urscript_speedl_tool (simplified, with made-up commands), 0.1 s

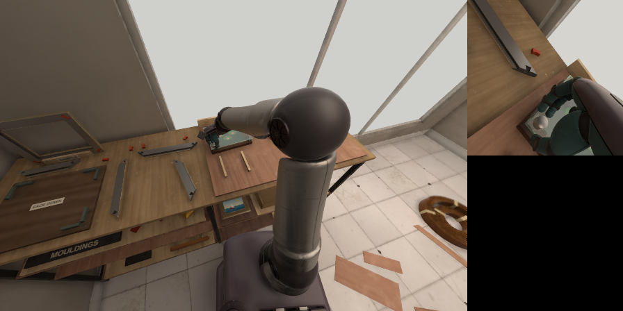R -96 540 517, 2 100 -1, -64 2 77, 33, tips 15 23 124, 23 70 125, 6 70 125, -10 40 66, -22 39 59. Base. Camera 609, 0 77 64, 100 0 0

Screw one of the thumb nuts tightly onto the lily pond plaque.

speedl(in_tool([-0.003, 0.007, -0.001, -0.01, -0.01, -1.77]), a=5)
rq_move(168)
set_thumb([0.000, 0.000, 0.000])
set_index([0.000, 0.000, 0.000])
set_middle([0.000, 0.000, 0.000])
set_ring([0.000, 0.000, 0.000])
set_little([0.000, 0.000, 0.000])
set_base([0.000, 0.000, 0.00])
